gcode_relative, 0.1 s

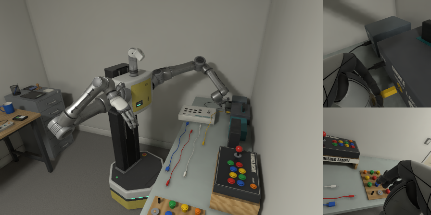R 381 -381 333, 18 18 -97, 94 -33 12, 104, tips 9 -10 133, 25 112 135, 7 113 135, -11 113 131. L 589 556 33, 33 10 -94, 28 -96 -1, 0, tips 18 -42 122, 19 -59 123, 7 -48 71, -11 -45 63. Base. Camera 1080 -1024 904, -53 71 -47, 80 60 -1

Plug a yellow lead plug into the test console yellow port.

T2 G91 G1 X2.2 Y0.5 Z-0.8
T2 M100 (ring) 0.0 -0.2 1.2
